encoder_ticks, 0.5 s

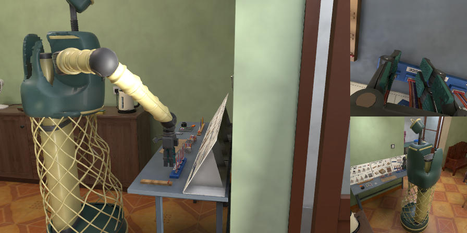R joints 98 54 42 109 80 49 -115, 627 -349 64, 0 0 -100, 16 99 0, 40. Torso joints 805. Base. Camera 746 -1822 675, -5 97 -24, 100 5 -2
3164,2665,2529,3283,2963,2610,740,40,805,0,0,2048

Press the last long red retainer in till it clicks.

3186,2779,2504,3247,2996,2609,582,40,802,0,0,2048
